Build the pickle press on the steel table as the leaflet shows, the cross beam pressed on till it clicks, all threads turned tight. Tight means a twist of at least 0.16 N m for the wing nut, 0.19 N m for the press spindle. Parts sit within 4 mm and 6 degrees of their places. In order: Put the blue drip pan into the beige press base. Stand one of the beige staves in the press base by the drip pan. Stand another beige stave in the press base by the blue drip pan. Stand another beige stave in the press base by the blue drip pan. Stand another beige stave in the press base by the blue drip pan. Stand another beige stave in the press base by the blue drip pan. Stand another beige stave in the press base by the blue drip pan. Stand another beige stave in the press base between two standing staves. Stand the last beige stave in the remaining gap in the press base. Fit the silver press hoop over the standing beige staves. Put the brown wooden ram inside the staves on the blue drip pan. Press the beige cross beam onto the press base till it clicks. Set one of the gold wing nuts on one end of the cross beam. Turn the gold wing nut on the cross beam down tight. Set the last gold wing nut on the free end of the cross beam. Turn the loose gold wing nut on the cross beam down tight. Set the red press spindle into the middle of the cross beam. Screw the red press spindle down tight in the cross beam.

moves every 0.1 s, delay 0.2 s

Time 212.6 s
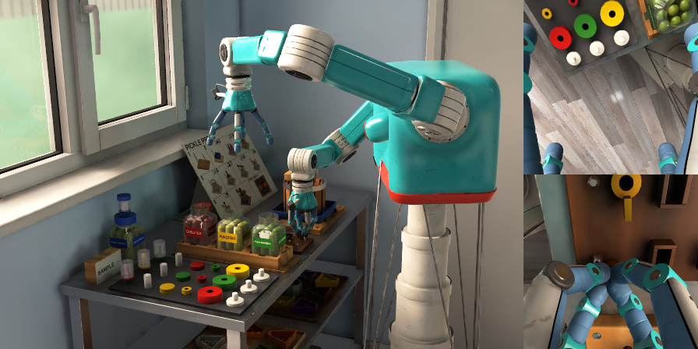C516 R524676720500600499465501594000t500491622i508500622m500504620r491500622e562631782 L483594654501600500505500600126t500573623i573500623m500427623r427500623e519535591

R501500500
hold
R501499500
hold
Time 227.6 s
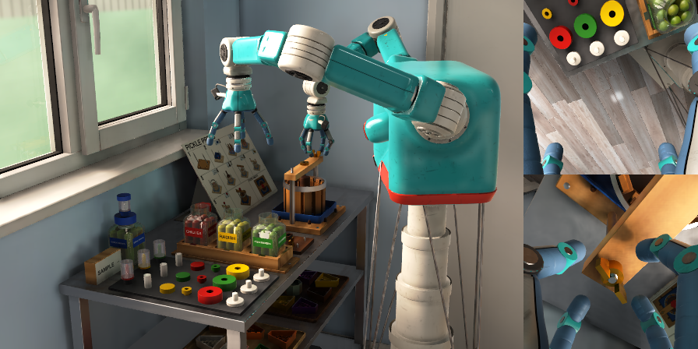C516 R540635795500600500409500542054t500466623i534500623m500534623r466500623e598543817 L483594654501600500505500600126t500573623i573500623m500427623r427500623e519535591

R501499500500454499500
R501499500500453499500
R500499500500453500500
R500498500500453500500
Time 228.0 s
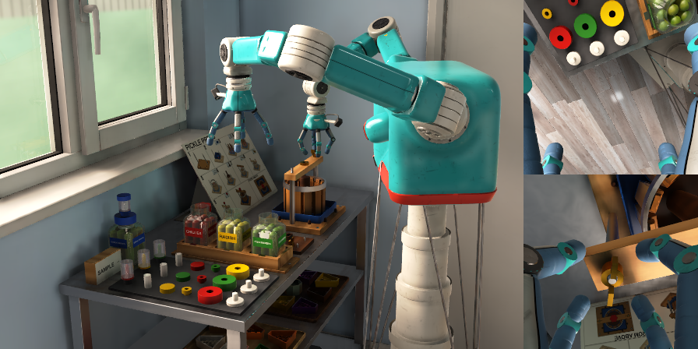C516 R540635795500600500403500475054t500466623i534500623m500534623r466500623e598543817 L483594654501600500505500600126t500573623i573500623m500427623r427500623e519535591

R501498500500454500500
R501499500500454499500
R501499500500453499500
R500499500500453500500
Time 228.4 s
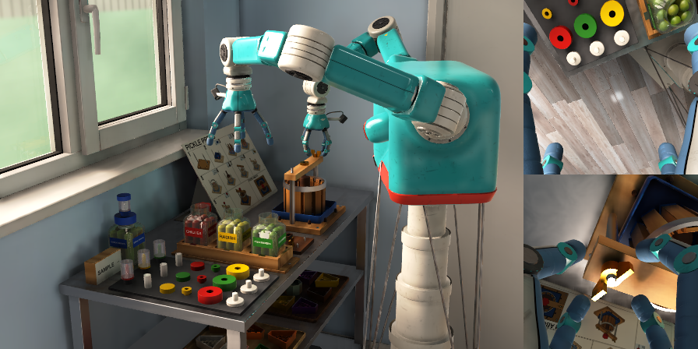C516 R540634795500600501442501418054t500466623i534500623m500534623r466500623e598543817 L483594654501600500505500600126t500573623i573500623m500427623r427500623e519535591

R500499500500456500500
R501501500500473500500
R501504500499491500500
hold
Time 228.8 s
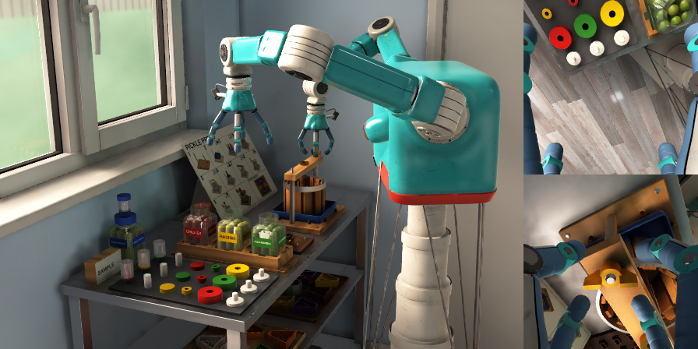C516 R540635795500600501497501400054t500466623i534500623m500534623r466500623e598543817 L483594654501600500505500600126t500573623i573500623m500427623r427500623e519535591

R500500500500500500500
Rt500504500i495500500m500496500r504500500
Rt500511500i487500500m500488500r511500500
R501499500t500511500i487500500m500488500r511500500
